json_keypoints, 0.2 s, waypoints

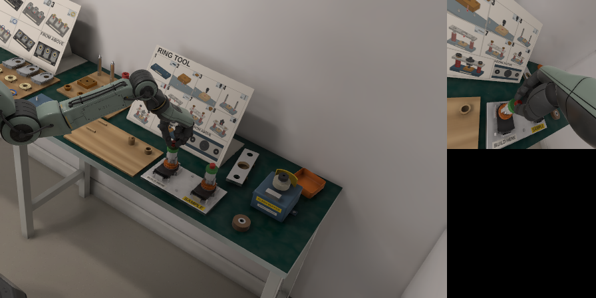R 764 -35 917, 1 0 -100, 100 -8 1, 7, tips 19 41 149, 31 68 150, 8 66 149, -13 52 68. Camera 172 -1151 1863, 46 65 -60, 87 -45 18
{"arm": {"points": [762.2, -34.8, 1037.2, 750.6, -34.0, 917.1, 777.1, -36.2, 917.4], "thumb": [19.0, 41.2, 148.6], "index": [30.6, 68.3, 150.4], "middle": [7.6, 65.6, 149.1], "ring": [-13.4, 51.5, 67.9]}}

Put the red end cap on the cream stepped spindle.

{"arm": {"points": [762.1, -34.8, 1032.1, 754.0, -34.3, 912.0, 773.9, -35.9, 912.3], "thumb": [20.0, 61.2, 142.6], "index": [28.6, 55.3, 145.4], "middle": [7.6, 57.6, 146.1], "ring": [-13.4, 51.5, 66.9]}}
